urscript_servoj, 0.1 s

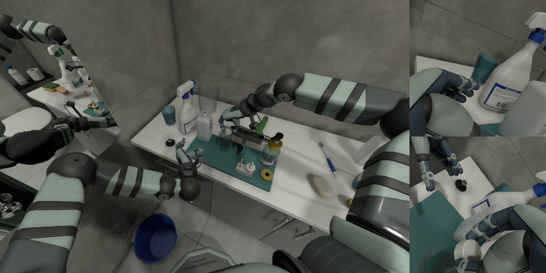R joints 129 49 53 101 40 -21 -81, 529 -197 171, 0 -1 -100, 63 78 -1, 23, tips 13 20 105, 20 54 105, 6 57 105, -8 34 49. L joints 89 11 56 112 -23 95 2, 525 -50 114, 73 -62 -27, -65 -76 1, 80, tips 13 7 104, 18 -86 105, 3 -86 105, -11 -86 102. Torso joints 735. Base. Head -12 48. Camera 132 -17 606, 65 -14 -75, -21 -98 0
servoj([2.2530, 0.8619, 0.9259, 1.7660, 0.7052, -0.3601, -1.4057]) # right
rq_move(183) # right
set_thumb([0.013, 0.020, 0.105]) # right
set_index([0.020, 0.054, 0.105]) # right
set_middle([0.006, 0.057, 0.105]) # right
set_ring([-0.008, 0.034, 0.049]) # right
servoj([1.5519, 0.1886, 0.9697, 1.9546, -0.3957, 1.6619, 0.0274]) # left
rq_move(1) # left
set_thumb([0.013, 0.007, 0.104]) # left
set_index([0.018, -0.086, 0.105]) # left
set_middle([0.003, -0.086, 0.105]) # left
set_ring([-0.011, -0.086, 0.102]) # left
set_torso([0.735])
set_base([0.000, 0.000, 0.0000])
set_head([-0.2083, 0.8387])

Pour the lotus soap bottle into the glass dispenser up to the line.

servoj([2.3094, 0.9683, 0.9056, 1.7360, 0.7885, -0.4376, -1.5320]) # right
rq_move(230) # right
set_thumb([0.014, 0.034, 0.102]) # right
set_index([0.019, 0.048, 0.103]) # right
set_middle([0.005, 0.049, 0.103]) # right
set_ring([-0.008, 0.035, 0.048]) # right
servoj([1.4788, 0.1899, 1.0630, 1.8163, -0.3833, 1.5446, -0.0532]) # left
rq_move(0) # left
set_middle([0.003, -0.086, 0.106]) # left
set_base([0.000, 0.000, 0.0001])
